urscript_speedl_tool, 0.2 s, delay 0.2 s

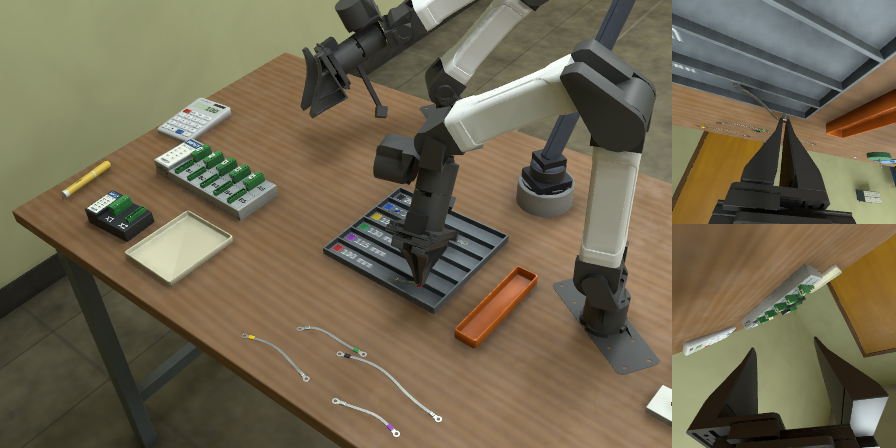R -109 764 1283, -84 37 -39, 29 -31 -91, 75. L 73 834 859, -28 85 -45, 85 0 -52, 5. Camera 878, -5 64 77, 100 8 0

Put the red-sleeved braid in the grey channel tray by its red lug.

speedl(in_tool([0.000, 0.000, 0.000, 0.00, 0.00, 0.00]), a=5) # right
rq_move(0) # right
speedl(in_tool([0.000, 0.001, 0.001, 0.00, 0.00, 0.00]), a=5) # left
rq_move(255) # left
